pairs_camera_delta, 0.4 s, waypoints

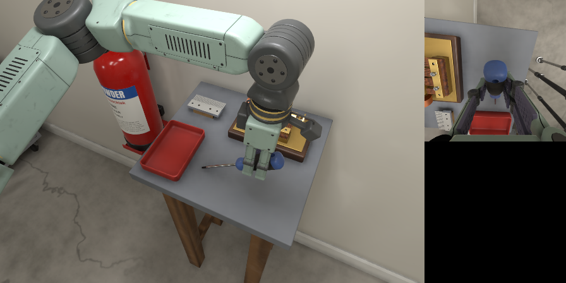R 90 40 554, 1 61 79, -36 74 -57, 31. Base. Camera 547, -5 -62 -78

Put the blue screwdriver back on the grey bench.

position x=+23 y=+40 z=+38 rotation rx=-0.7 ry=+2.1 rz=-1.7 grip=-5
